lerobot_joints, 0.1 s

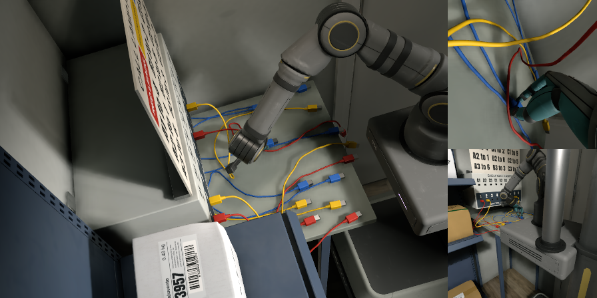R joints 38 53 37 98 -72 79 116, 422 -168 854, -38 -2 -93, 3 -100 0, 4, tips 12 27 105, 13 49 106, 5 37 54. Torso joints 578. Base. Camera 509 484 1883, 2 -55 -84, -96 23 -17
{"j1.pos": 38.1, "j2.pos": 52.8, "j3.pos": 37.4, "j4.pos": 98.3, "j5.pos": -72.4, "j6.pos": 79.1, "j7.pos": 116.1, "grip.pos": 5, "thumb_x.pos": 12.4, "thumb_y.pos": 26.6, "thumb_z.pos": 105.0, "index_x.pos": 13.0, "index_y.pos": 49.5, "index_z.pos": 106.2, "middle_x.pos": 5.4, "middle_y.pos": 37.3, "middle_z.pos": 53.6, "t1.pos": 578.3, "forward.pos": 0.0, "left.pos": 0.0, "turn_left.pos": 0.0}

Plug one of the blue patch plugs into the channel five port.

{"j1.pos": 38.1, "j2.pos": 52.9, "j3.pos": 37.3, "j4.pos": 98.4, "j5.pos": -72.5, "j6.pos": 79.0, "j7.pos": 116.3, "grip.pos": 0, "thumb_x.pos": 14.3, "thumb_y.pos": 43.6, "thumb_z.pos": 99.2, "index_x.pos": 15.9, "index_y.pos": 32.2, "index_z.pos": 99.6, "middle_x.pos": 5.3, "middle_y.pos": 37.2, "middle_z.pos": 53.4, "t1.pos": 578.2, "forward.pos": 0.0, "left.pos": 0.0, "turn_left.pos": 0.0}
